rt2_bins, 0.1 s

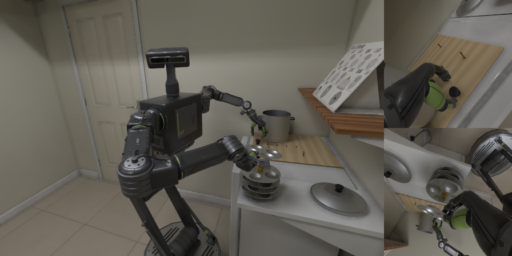R 435 8 1078, 11 99 1, -14 2 -99, 0, tips 15 44 123, 24 55 125, 5 57 123, -10 43 56, -22 42 51. L 276 575 932, -2 0 -100, -100 9 2, 54, tips 15 -12 124, 24 -81 125, 7 -82 125, -10 -40 66, -21 -40 59. Base. Camera 636 -701 1450, -55 76 -34, 82 57 -4

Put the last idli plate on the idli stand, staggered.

0 128 128 128 128 128 128 255 128 128 128 128 128 128 128 128 128 128 128 128 128 128 128 127 129 127 128 128 128 112 128 128 128 128 128 128 128 128 128 128 128 128 128 128 128 128 128 128
